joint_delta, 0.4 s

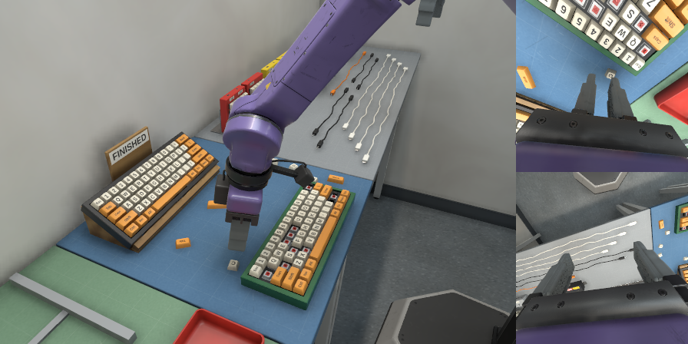R joints 145 31 70 114 105 101 -139, 353 -58 1146, 0 0 -100, 0 100 0, 94. L joints 140 26 -23 97 5 -32 8, 474 509 876, 13 6 -99, -51 86 -1, 22. Torso joints 742. Camera 195 877 1320, 45 -69 -56, -84 -54 0

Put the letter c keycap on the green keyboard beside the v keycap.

R501501500501500500501500 L450574532447440537386500
